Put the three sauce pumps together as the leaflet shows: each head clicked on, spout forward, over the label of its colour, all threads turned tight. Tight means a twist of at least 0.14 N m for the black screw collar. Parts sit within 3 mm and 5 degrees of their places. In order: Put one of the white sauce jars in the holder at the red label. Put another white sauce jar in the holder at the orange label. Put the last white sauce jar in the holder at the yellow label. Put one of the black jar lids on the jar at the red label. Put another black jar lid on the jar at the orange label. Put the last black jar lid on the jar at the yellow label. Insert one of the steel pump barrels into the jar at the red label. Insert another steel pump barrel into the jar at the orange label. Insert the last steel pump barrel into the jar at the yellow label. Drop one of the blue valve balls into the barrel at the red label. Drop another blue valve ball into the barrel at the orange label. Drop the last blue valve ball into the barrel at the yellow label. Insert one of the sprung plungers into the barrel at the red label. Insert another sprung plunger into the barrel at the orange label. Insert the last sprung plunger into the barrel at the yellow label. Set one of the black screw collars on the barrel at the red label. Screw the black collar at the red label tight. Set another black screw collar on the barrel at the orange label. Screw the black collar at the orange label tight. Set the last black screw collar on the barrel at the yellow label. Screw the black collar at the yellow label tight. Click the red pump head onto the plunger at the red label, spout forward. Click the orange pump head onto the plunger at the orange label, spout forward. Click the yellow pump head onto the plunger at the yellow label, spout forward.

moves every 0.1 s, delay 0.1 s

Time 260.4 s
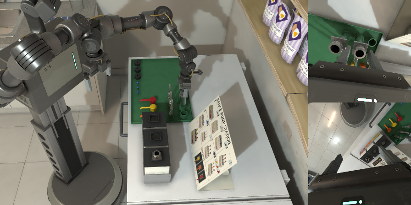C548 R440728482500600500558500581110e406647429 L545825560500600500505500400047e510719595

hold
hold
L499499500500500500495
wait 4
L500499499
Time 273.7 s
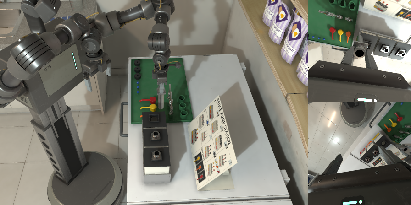C548 R440728482500600500558500581110e406647429 L507776517501600501505501400033e511687574

L483504473
L491502486499499500500
hold
hold
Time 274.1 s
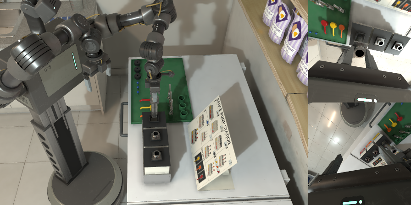C548 R440728482500600500558500581110e406647429 L500778505500600501505501400033e512688560

L500499501
hold
hold
L500499498
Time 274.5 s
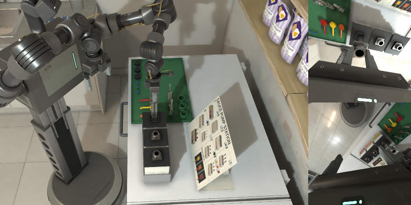C548 R440728483500600500558500581110e406647429 L500778505500600500506500400033e512688561

hold
hold
hold
L499506501500501500500e500501497
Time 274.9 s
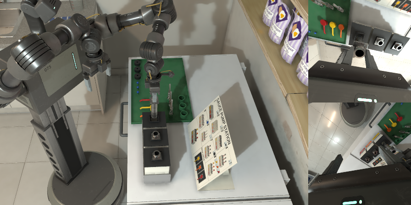C548 R440728482500600500558500581110e406647429 L500778505500600500506500400033e512688560

L499515501e502506497
L499523501
L499529501
L500539501
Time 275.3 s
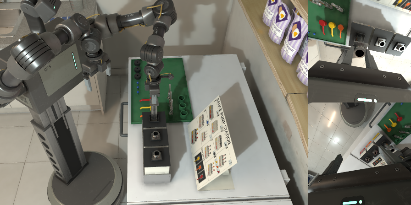C548 R440728482500600500558500581110e406647429 L500784505500600500505500400033e513690559

L500548501
L500550500
L499547500e503532489
L499536500
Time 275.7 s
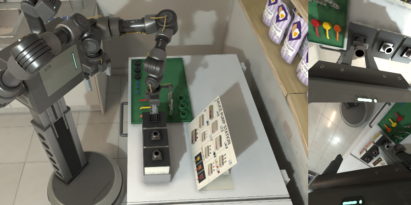C548 R440728482500600500558500581110e406647429 L500802505500600500505500400033e515704556

L499522499
L499514500
L500510500
L499506501
